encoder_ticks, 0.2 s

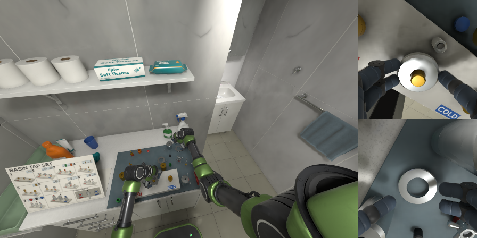R joints -6 23 71 23 -61 142, 660 -123 955, 0 -1 -100, -78 -63 0, 49, tips 0 -34 130, 12 32 131, -12 32 131. L joints -14 -9 116 28 -79 135, 420 86 985, -2 0 -100, 49 -87 -1, 48, tips 0 35 145, 12 -30 147, -12 -30 147. Torso joints 781. Base. Camera 115 -16 1792, 71 -14 -69, -19 -98 0
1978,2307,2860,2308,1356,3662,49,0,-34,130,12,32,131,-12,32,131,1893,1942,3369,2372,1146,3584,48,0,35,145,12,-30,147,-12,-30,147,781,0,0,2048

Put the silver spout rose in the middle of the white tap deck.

1978,2307,2860,2308,1357,3662,49,0,-33,130,12,32,132,-12,32,132,1894,1940,3357,2373,1159,3576,34,0,25,143,12,-23,145,-12,-21,145,781,0,0,2048
